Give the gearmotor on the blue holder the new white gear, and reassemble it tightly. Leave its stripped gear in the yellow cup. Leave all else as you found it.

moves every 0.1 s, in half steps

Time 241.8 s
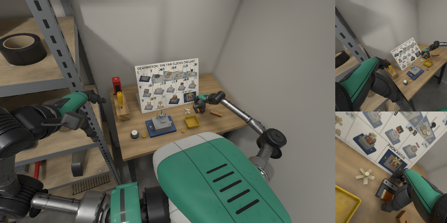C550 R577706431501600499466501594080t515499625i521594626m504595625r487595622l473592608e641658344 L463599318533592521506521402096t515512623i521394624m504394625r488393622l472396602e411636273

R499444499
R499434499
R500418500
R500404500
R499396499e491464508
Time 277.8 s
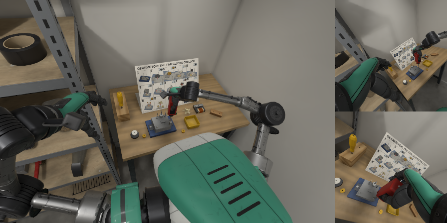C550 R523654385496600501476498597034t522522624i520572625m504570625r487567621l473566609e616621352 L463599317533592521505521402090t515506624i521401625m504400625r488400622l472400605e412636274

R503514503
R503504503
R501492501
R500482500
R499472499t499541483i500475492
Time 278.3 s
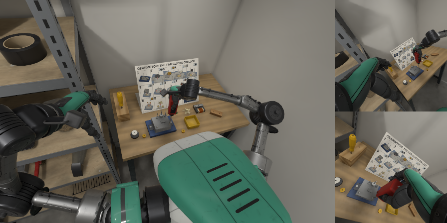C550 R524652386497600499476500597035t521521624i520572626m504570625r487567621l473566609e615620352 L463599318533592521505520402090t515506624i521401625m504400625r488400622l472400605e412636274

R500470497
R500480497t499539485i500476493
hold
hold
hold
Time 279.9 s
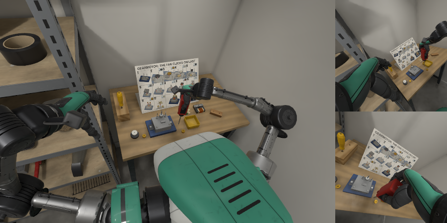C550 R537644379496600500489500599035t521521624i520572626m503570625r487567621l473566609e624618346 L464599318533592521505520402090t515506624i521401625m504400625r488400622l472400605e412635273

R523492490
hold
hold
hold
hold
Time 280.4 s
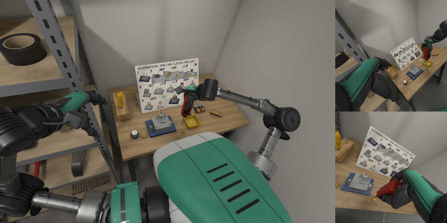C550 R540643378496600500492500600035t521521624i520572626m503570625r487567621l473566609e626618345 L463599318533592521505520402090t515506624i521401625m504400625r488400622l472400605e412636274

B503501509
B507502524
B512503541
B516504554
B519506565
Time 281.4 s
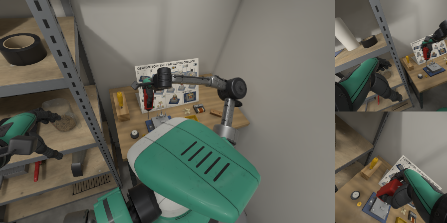C550 R490644384497600498457500590035t521521624i520572626m503570625r487567621l473566609e585618381 L440599301524592531539520410090t515506624i521401625m504400625r488400622l472400605e407636242

B508502527
hold
R504496499
hold
hold
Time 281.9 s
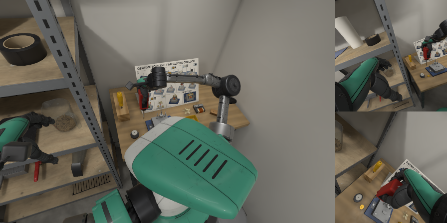C550 R487643383497600498455500589035t521521624i520572626m503570625r487567621l473566609e579618385 L439599299523592532542520411090t515506624i521401625m504400625r488400622l472400605e407636238

hold
R485498525
R471498548
R458498573
R449498587500498500500
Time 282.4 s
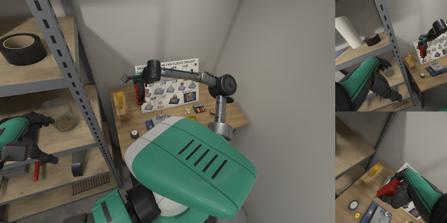C550 R480643394497600498455501589035t521521624i520572626m503570625r487567621l473566609e575619386 L438599299523592532541520411090t515506624i521401625m504400625r488400622l472400605e407636238

R445500594e459504505
R443500592e455504504
R439498585e442504502
R433500578501498501500e434504498
R426502565e425502492
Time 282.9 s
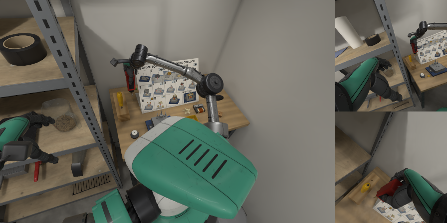C550 R465644417497600497453501588035t521521624i520572626m503570625r487567621l473566609e561620387 L438599299523592532541520411090t515506624i521401625m504400625r488400622l472400605e407636238

R424504553e421506488
R421504544501500504500e414506483
R422504539e413508476
R433506531e422506474
R449512522
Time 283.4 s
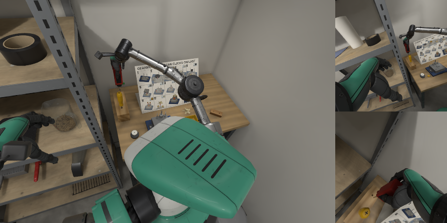C550 R446647427496600497453501588035t521521624i520572626m503570625r487567621l473566609e540622382 L438599299523592532541520411090t515506624i521401625m504400625r488400622l472400605e407636238

R473506511
hold
hold
hold
hold
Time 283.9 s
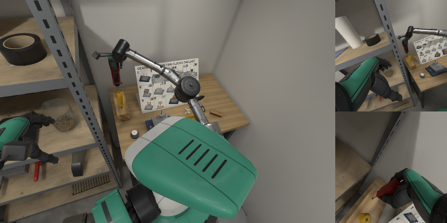C550 R444647428496600498453500588035t521521624i520572626m503570625r487567621l473566609e535623381 L438599299523592532541520411090t515506624i521401625m504400625r488400622l472400605e407636238

R499498499500498500500
hold
hold
R501496499
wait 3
R500496500
hold
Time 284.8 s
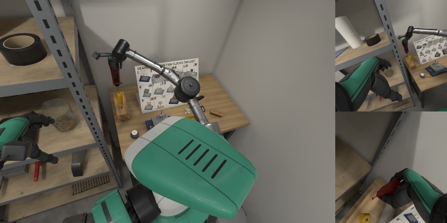C550 R444647429496600498452500588035t521521624i520572626m503570625r487567621l473566609e535623381 L438599299523592532541520411090t515506624i521401625m504400625r488400622l472400605e407636238

hold
R501496499
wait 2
R503508497
R504518496
R506522497
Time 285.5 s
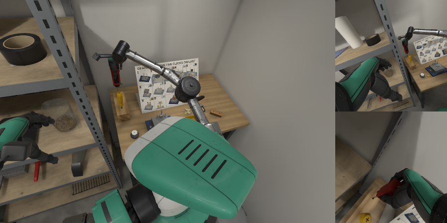C550 R444649428496600498452500588035t521521624i520572626m503570625r487567621l473566609e536624382 L438599299523592532541520411090t515506624i521401625m504400625r488400622l472400605e407636238

R503516500
R501514499
R500514497
hold
hold
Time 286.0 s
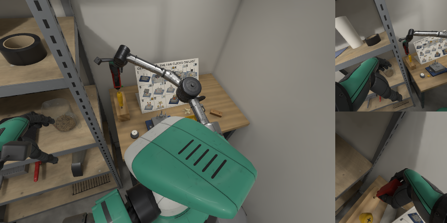C550 R444654428496600498452500588035t521521624i520572626m503570625r487567621l473566609e538626383 L438599299523592532541520411090t515506624i521401625m504400625r488400622l472400605e407636238

hold
R501516499
R501534499
R500546500
R500544500
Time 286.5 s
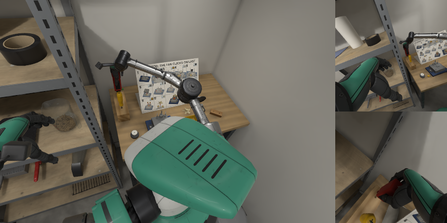C550 R444661428496600498452500588035t521521624i520572626m503570625r487567621l473566609e539628385 L438599299523592532541520411090t515506624i521401625m504400625r488400622l472400605e407636238

R501542499
R501532499
R500518497e501498501
Re499494499
hold
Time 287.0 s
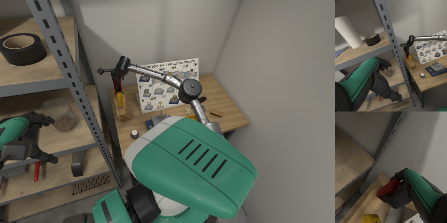C550 R444667428496600498452500588035t521521624i520572626m503570625r487567621l473566609e541630386 L438599299523592532541520411090t515506624i521401625m504400625r488400622l472400605e407636238

hold
R500498500t499530491i501482496m501491498r500497499
Rt499510498i500494499m500497499r500499500
R501498499t500499500i500501500m500501500r500501500l500501500
Rt500499500i499501500m500501500r500501500l500502500
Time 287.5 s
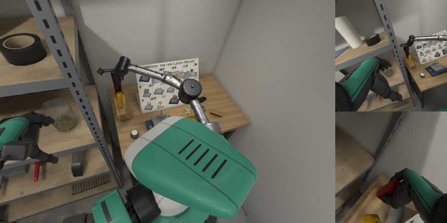C550 R444668428496600498452500588038t521519624i520574626m503571625r487568622l472567609e541631386 L438599299523592532541520411090t515506624i521401625m504400625r488400622l472400605e407636238

Rt500499500i500502500m500502500r500502500l500503500
Rt500499500i500502500m500502500r500503500l500503500
Rt499495500i500505500m500505500r500507500l500507500
Rt496490500i500510500m500510500r500513500l501513500
Rt495487500i501514500m500515500r501517500l500520500
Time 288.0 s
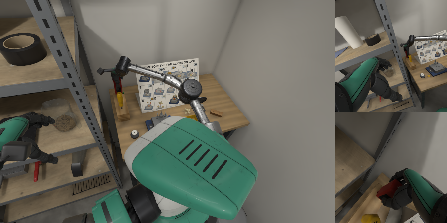C550 R444667428496600498452500588053t519512625i520582626m503579626r487578622l473578610e541631386 L438599299523592532541520411090t515506624i521401625m504400625r488400622l472400605e407636238

Rt496487500i501514500m500515500r501517500l500518498
Rt497492500i501508500
Rl500504499
hold
hold
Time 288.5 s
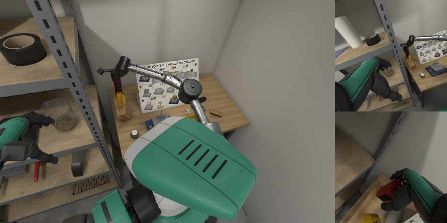C550 R444667428496600498452500588075t516502625i521592626m503592626r488592622l472593608e541631386 L438599299523592532541520411090t515506624i521401625m504400625r488400622l472400605e407636238

hold
R500476500
R500450500
R500432500
R503434497
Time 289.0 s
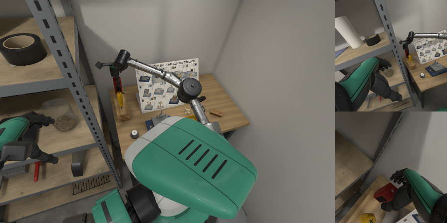C550 R444657428496600498452500588075t515502625i521592626m503592625r488592622l472593608e539628385 L438599299523592532541520411090t515506624i521401625m504400625r488400622l472400605e407636238

R509438486501500499500
R518450473501498499500
R535468449501494499500e546476509
R550488427500490497500e569478516
R559496416500490497500
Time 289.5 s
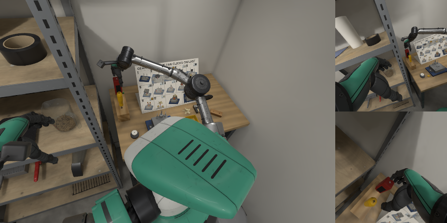C550 R452649416497600499448500585075t515502625i521592626m503592625r488592622l472593608e547622385 L438599299523592532541520411090t515506624i521401625m504400625r488400622l472400605e407636238

R559496414500490497500
R558500412502490496500
R556500413502488496500
R555500418500488497500e554494502
R552498423500490497500e544490498
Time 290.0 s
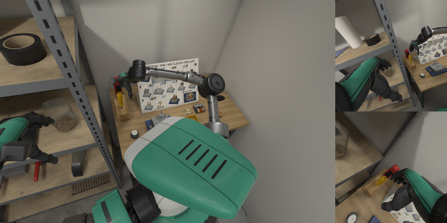C550 R466648394499600501440499580075t515502625i521592626m503592625r488592622l472593608e563620387 L438599299523592532541520411090t515506624i521401625m504400625r488400622l472400605e407636238

R543498437499492496500e531490496
R529500455
R514500477499498499500
R505500493
hold
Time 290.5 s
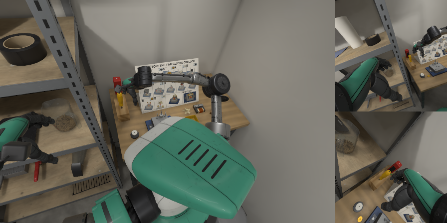C550 R471648386500600500438500579075t515502625i521592626m503592625r488592622l472593608e568619387 L438599299523592532541520411090t515506624i521401625m504400625r488400622l472400605e407636238

hold
hold
hold
B499500497
B495499485
B490497468
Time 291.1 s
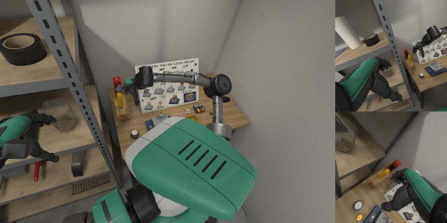C550 R475649387500600500440500580075t515502625i521592626m503592625r488592622l472593608e570619386 L439599301524592531539520410090t515506624i521401625m504400625r488400622l472400605e407636240

B485496451
B481496439
B478495431
B477495429
B478495431
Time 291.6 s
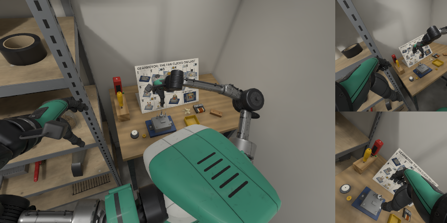C550 R509648389500600500460500592075t515502625i521592626m503592625r488592622l472593608e600619368 L455599313530592525518520404090t515506624i521401625m504400625r488400622l472400605e409636260

B480496438
B484497450
B489498466
B495499483
hold
